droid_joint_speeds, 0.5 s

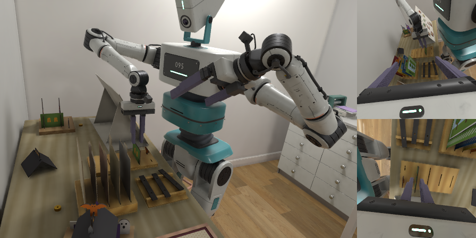R joints 104 25 -113 131 -94 65 32, 288 -62 925, 2 7 -100, 96 -29 0, 22. L joints 16 76 23 116 135 -94 121, 324 258 1205, 9 -79 -61, -96 9 -26, 128. Torso joints 405. Base. Camera 830 729 1398, -65 -67 -36, -74 67 10

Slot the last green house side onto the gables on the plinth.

[-0.11, -0.03, -0.09, -0.04, -0.16, -0.05, 0.03, 0.83, 0.00, 0.00, -0.01, 0.00, 0.00, 0.00, 0.00, 0.00, 0.000, 0.000, 0.000, 0.000]
